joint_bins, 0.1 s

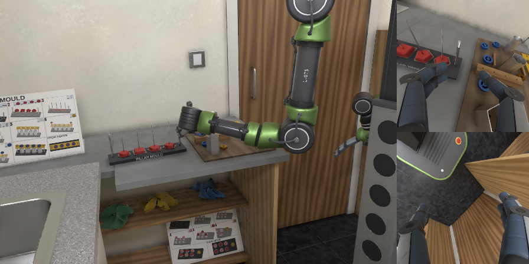R joints -37 -42 129 -4 -109 -2, 179 -159 824, 26 16 -95, 72 62 30, 126, tips 0 -75 146, 12 74 147, -12 74 147. L joints 46 -3 105 71 -94 38, 522 406 967, 85 -2 -53, 4 -99 11, 57, tips 0 38 146, 12 -36 147, -12 -36 147. Torso joints 678. Base. Camera -605 881 1384, 86 -39 -33, -43 -90 -6

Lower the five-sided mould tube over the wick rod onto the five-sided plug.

128 128 128 128 128 128 255 128 128 128 128 128 128 128 128 128 125 128 133 122 129 145 116 128 128 128 128 128 128 128 128 128 128 128 128 128
